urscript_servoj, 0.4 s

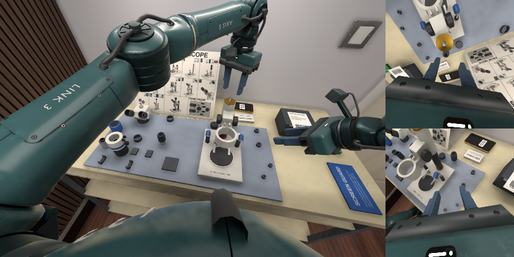R joints 87 79 -92 130 -99 42 -173, 435 -202 1017, 49 51 -71, 72 -69 0, 47. L joints 102 -14 -97 28 -76 96 6, 577 -44 1078, 0 0 -100, 58 82 0, 46. Torso joints 414. Base. Head 10 46. Camera 109 14 1343, 68 12 -72, 17 -99 0
servoj([1.5236, 1.3717, -1.6137, 2.2649, -1.7277, 0.7320, -3.0108]) # right
rq_move(146) # right
servoj([1.7826, -0.2360, -1.6878, 0.4834, -1.3269, 1.6797, 0.1050]) # left
rq_move(149) # left
set_torso([0.414])
set_base([0.000, 0.000, 0.0000])
set_head([0.1728, 0.8019])

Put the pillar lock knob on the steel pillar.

servoj([1.7757, -0.2189, -1.6835, 0.4775, -1.3401, 1.6791, -0.1558]) # left
set_head([0.1706, 0.8012])
